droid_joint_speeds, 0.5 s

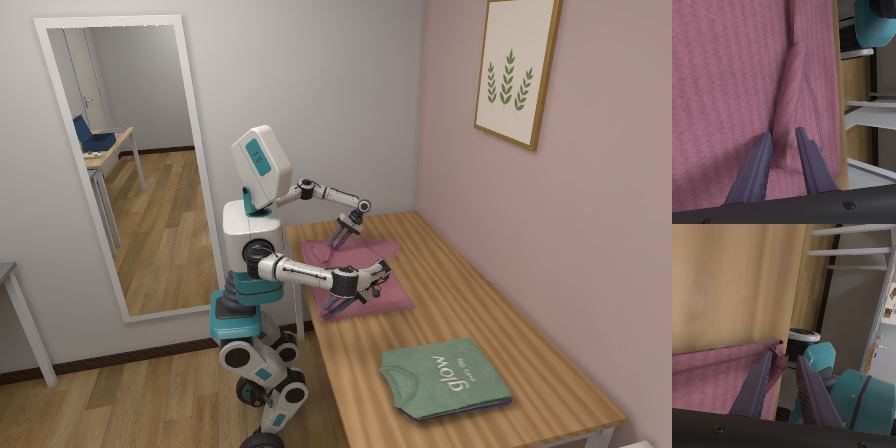R joints 88 38 -109 88 130 -107 139, 289 -214 40, -82 0 -58, -58 0 82, 31. L joints 93 35 -112 62 119 -110 -64, 421 297 37, -64 0 -77, -77 -1 64, 31. Torso joints 281. Base. Camera 36 -1546 1050, 19 88 -43, 97 -23 -3

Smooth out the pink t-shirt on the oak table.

[0.04, 0.05, 0.02, 0.11, 0.03, 0.01, 0.07, 0.57, 0.04, 0.08, 0.02, 0.15, 0.02, -0.01, 0.07, 0.57, 0.000, 0.000, 0.000, 0.000]
